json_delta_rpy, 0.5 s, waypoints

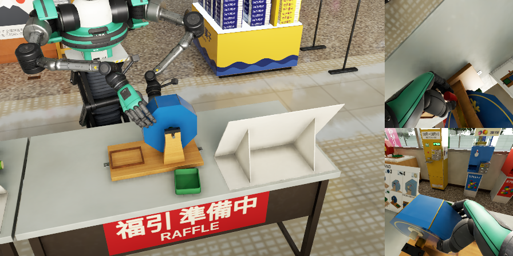R 680 19 202, 12 56 -82, 98 -21 -1, 75, tips 15 3 125, 21 93 125, 4 94 125, -13 94 121, -28 89 109. L 569 115 77, 98 -22 1, -1 -4 100, 14, tips 15 -31 125, 22 -61 126, 4 -58 125, -13 -53 122, -27 -55 109. Base. Camera 1804 -356 951, -74 36 -57, 44 90 -1

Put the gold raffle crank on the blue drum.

{"right": {"position": {"x": -0.2, "y": -0.1, "z": 0.2}, "rotation": {"roll": -0.2, "pitch": -0.6, "yaw": 0.3}, "grip": 0.63, "thumb": {"thumb_x": 0.9, "thumb_y": 22.1, "thumb_z": -0.5}, "index": {"index_x": 0.3, "index_y": -13.2, "index_z": 1.0}, "middle": {"middle_x": 0.1, "middle_y": -5.5, "middle_z": 0.0}, "ring": {"ring_x": 0.1, "ring_y": -2.8, "ring_z": 0.2}, "little": {"little_x": 0.0, "little_y": 0.0, "little_z": 0.2}}, "left": {"position": {"x": 8.5, "y": -2.7, "z": 1.2}, "rotation": {"roll": -1.2, "pitch": 0.4, "yaw": 0.0}, "grip": 0.00, "thumb": {"thumb_x": 2.8, "thumb_y": -17.2, "thumb_z": -5.1}, "index": {"index_x": -0.8, "index_y": 13.4, "index_z": -4.1}, "middle": {"middle_x": 0.4, "middle_y": 4.7, "middle_z": -2.0}, "ring": {"ring_x": 0.0, "ring_y": -0.7, "ring_z": 0.0}, "little": {"little_x": -0.8, "little_y": -0.9, "little_z": 0.0}}, "base": {"forward": -0.2, "left": -0.2, "turn_left": 0.0}}
